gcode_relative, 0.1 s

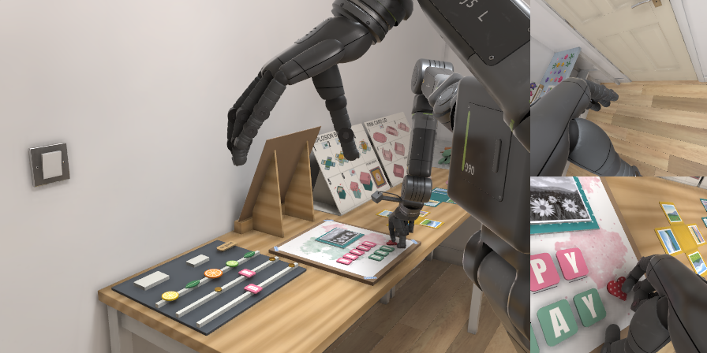R 21 -549 18, 0 8 -100, -3 -100 -8, 28, tips 15 17 108, 16 75 108, 6 44 67, -10 41 59, -22 41 53. L 417 284 495, 0 0 -100, -100 0 0, 96, tips 15 12 123, 21 -106 124, 4 -106 125, -13 -107 122, -28 -104 102. Base. Camera 473 798 609, -4 -96 -27, -100 5 0

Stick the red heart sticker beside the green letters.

T1 G91 G1 X0.0 Y0.2 Z-1.5 A0.0 B0.0 C0.0 S31.6
T1 M100 (middle) 0.0 -0.1 2.5
T1 M100 (ring) 0.0 -0.5 1.9
